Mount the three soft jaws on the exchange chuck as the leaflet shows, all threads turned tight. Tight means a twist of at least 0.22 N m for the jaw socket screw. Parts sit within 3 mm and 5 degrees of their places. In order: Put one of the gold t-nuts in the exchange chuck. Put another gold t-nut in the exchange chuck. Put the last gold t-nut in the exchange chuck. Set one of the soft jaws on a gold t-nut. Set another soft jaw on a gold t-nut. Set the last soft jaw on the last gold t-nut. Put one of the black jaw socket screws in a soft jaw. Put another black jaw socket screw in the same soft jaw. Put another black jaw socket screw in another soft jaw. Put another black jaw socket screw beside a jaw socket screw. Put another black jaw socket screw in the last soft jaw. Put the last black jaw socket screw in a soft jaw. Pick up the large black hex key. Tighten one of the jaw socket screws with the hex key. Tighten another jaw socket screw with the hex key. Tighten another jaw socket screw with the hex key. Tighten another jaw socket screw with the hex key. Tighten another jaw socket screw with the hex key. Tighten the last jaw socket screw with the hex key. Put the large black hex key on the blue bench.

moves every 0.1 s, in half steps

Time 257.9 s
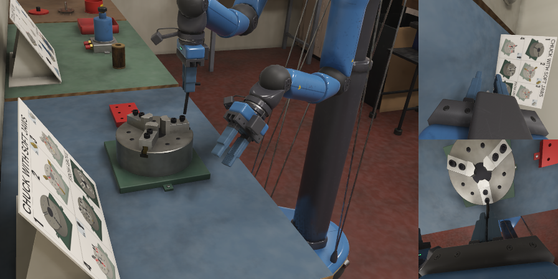C529 R493616527500600500468500595007e531582593 L515631462448564444433428480030e598612553

R500500502500496500500
R500500500
hold
hold
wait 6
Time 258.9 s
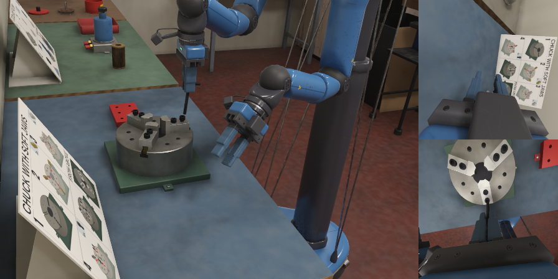C529 R493616527500600500466500594007e531582593 L515631462448564444433428480030e598612553

R496500499500524500500
R492502497500546500500
R489502495500554500500
R489502495500550500500
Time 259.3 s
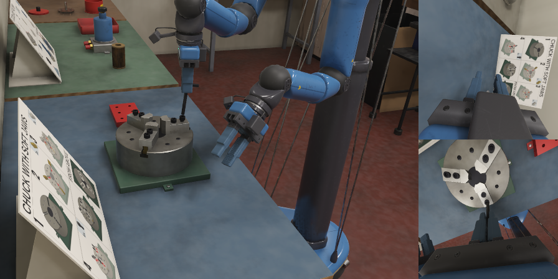C529 R492617526500600500494500600007e530581593 L515631462448564444433428480030e598612553

R494502497498530500500
hold
R502504500500502500500
R502506500
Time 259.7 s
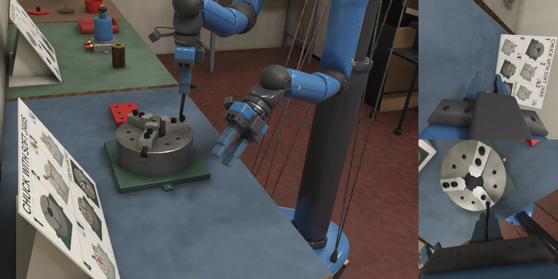C529 R491618526500600500508500600007e529581593 L515631462448564444433428480030e598612553

R500506500
R500506500
hold
R500508500
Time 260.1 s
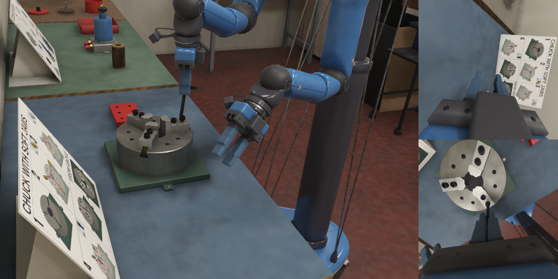C529 R491618526500600500508500600007e529581592 L515631463448564444433428480030e598612553

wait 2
R500502500
R500496502
hold
R500496500
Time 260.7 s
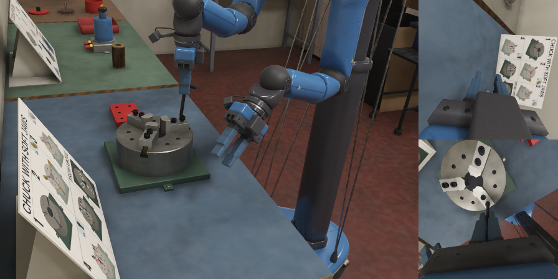C529 R491618526500600500508500600007e529581593 L515631462448564444433428480030e598612553

R500500500
R500502500
R500506500
R500506500
